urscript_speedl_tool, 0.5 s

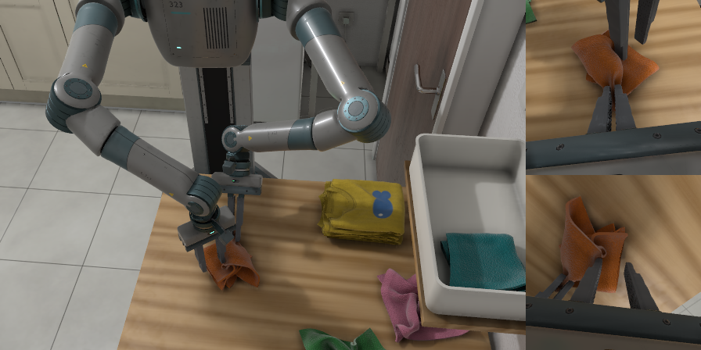R -139 1147 757, 0 100 0, -87 1 -50, 40. L -86 1155 843, -6 78 -63, -100 0 9, 7. Base. Camera 1184, -1 74 68, 100 1 0

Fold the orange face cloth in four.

speedl(in_tool([-0.001, -0.025, 0.023, 0.00, 0.00, 0.00]), a=5) # right
rq_move(175) # right
speedl(in_tool([0.000, 0.000, 0.000, 0.00, 0.00, 0.00]), a=5) # left
rq_move(244) # left
set_base([0.000, 0.000, 0.000])
